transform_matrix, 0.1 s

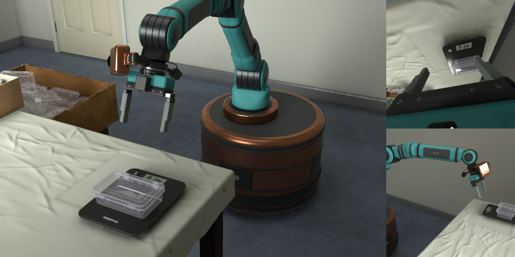R 684 855 901, 29 31 -91, -72 69 0, 110. Camera 817 1894 1427, -21 -86 -47, -97 26 -3
matrix: -0.630 -0.720 0.293 0.684 -0.651 0.694 0.306 0.855 -0.423 0.002 -0.906 0.901; gripper: 0.110

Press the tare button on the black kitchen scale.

matrix: -0.630 -0.719 0.291 0.676 -0.652 0.695 0.304 0.847 -0.421 0.002 -0.907 0.911
